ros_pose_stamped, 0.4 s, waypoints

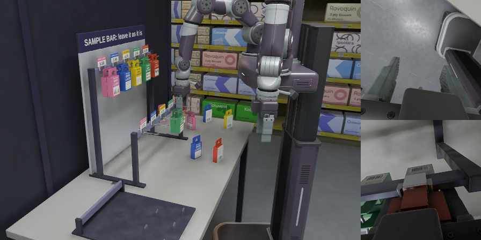R 406 -82 985, 0 0 -100, -34 -94 0, 56. L 136 420 1069, 0 0 -100, 0 -100 0, 66. Base. Camera 403 1412 1480, 1 -94 -35, -100 -1 1
right_pose: {position: {x: 0.4065, y: -0.0822, z: 0.9847}, orientation: {x: -0.985, y: 0.175, z: -0.001, w: 0.001}}
right_gripper: {position: 0.0560}
left_pose: {position: {x: 0.1356, y: 0.4199, z: 1.0693}, orientation: {x: 1.000, y: 0.000, z: -0.002, w: 0.001}}
left_gripper: {position: 0.0658}
base: {forward: 0.0000, left: 0.0000, turn_left: 0.000}

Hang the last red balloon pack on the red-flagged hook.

right_pose: {position: {x: 0.4026, y: -0.0803, z: 0.9852}, orientation: {x: -0.985, y: 0.175, z: -0.001, w: 0.001}}
right_gripper: {position: 0.0658}
left_pose: {position: {x: 0.1357, y: 0.4198, z: 1.0694}, orientation: {x: 1.000, y: 0.000, z: -0.002, w: 0.001}}
